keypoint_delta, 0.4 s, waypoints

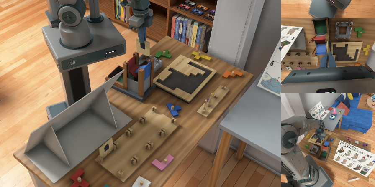R 16 813 1143, 7 100 -4, 55 0 84, 4. Base. Camera 1079, 1 71 71, 100 -1 0

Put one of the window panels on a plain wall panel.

R503507499502500504497500496 B500500500
